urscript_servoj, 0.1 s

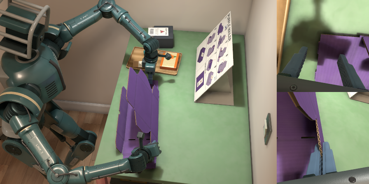R joints 55 40 -48 71 112 -66 -98, 586 -160 50, 19 84 -52, 89 7 45, 2. L joints 111 40 -124 86 108 -72 37, 523 256 48, 0 0 -100, 0 -100 0, 58. Torso joints 352. Base. Camera 713 -1127 1391, -13 68 -72, 99 15 -3
servoj([0.9526, 0.7009, -0.8437, 1.2435, 1.9503, -1.1560, -1.7112]) # right
rq_move(250) # right
servoj([1.9303, 0.7036, -2.1619, 1.4934, 1.8874, -1.2564, 0.6524]) # left
rq_move(120) # left
set_torso([0.352])
set_base([0.000, 0.000, 0.0000])

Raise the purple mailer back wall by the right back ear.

servoj([0.9979, 0.6621, -0.8612, 1.1512, 1.9719, -1.2315, -1.6107]) # right
rq_move(255) # right
